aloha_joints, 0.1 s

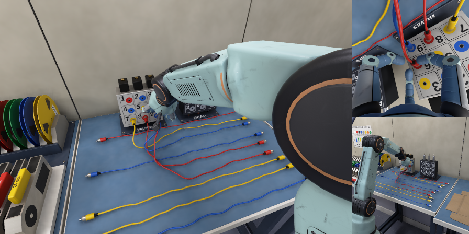R joints -10 7 98 -21 23 -6, 612 74 100, 66 0 -75, 64 53 56, 28, tips 0 -21 132, 19 11 133, -21 8 132. Torso joints 107. Base. Head -18 38. Camera 76 183 488, 75 -24 -62, -31 -95 0
[-0.176, 0.124, 1.706, -0.375, 0.408, -0.102, 0.20, 0.000, -0.021, 0.132, 0.019, 0.011, 0.133, -0.021, 0.008, 0.132, 0.107, 0.000, 0.000, 0.000, -0.314, 0.664]

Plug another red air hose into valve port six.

[-0.179, 0.105, 1.699, -0.322, 0.456, -0.159, 0.20, 0.000, -0.020, 0.132, 0.017, 0.010, 0.132, -0.020, 0.016, 0.133, 0.107, 0.000, 0.000, 0.000, -0.313, 0.664]
